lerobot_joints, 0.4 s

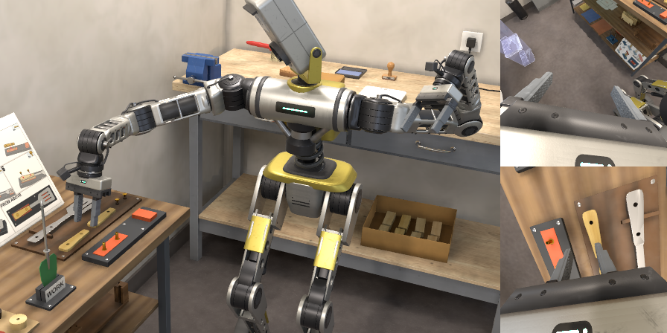R joints 69 50 -57 66 -112 86 13, 576 -408 74, 23 -1 -97, -5 -100 -1, 42. L joints 105 133 -45 133 -44 89 -33, 192 366 339, 68 -29 -68, -62 -71 -32, 110. Torso joints 327. Base. Camera 1888 572 960, -85 -34 -41, -38 92 3
{"right_j1.pos": 69.0, "right_j2.pos": 50.3, "right_j3.pos": -57.2, "right_j4.pos": 66.2, "right_j5.pos": -111.6, "right_j6.pos": 86.0, "right_j7.pos": 13.3, "right_grip.pos": 38, "left_j1.pos": 104.9, "left_j2.pos": 132.6, "left_j3.pos": -44.8, "left_j4.pos": 132.8, "left_j5.pos": -44.3, "left_j6.pos": 89.3, "left_j7.pos": -33.0, "left_grip.pos": 100, "t1.pos": 327.1, "forward.pos": 0.0, "left.pos": 0.0, "turn_left.pos": 0.0}

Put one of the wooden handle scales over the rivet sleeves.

{"right_j1.pos": 71.1, "right_j2.pos": 45.0, "right_j3.pos": -58.5, "right_j4.pos": 50.1, "right_j5.pos": -111.5, "right_j6.pos": 84.9, "right_j7.pos": 1.4, "right_grip.pos": 38, "left_j1.pos": 104.9, "left_j2.pos": 132.6, "left_j3.pos": -44.8, "left_j4.pos": 132.8, "left_j5.pos": -44.3, "left_j6.pos": 89.3, "left_j7.pos": -33.0, "left_grip.pos": 100, "t1.pos": 327.1, "forward.pos": -0.1, "left.pos": 0.0, "turn_left.pos": 0.0}
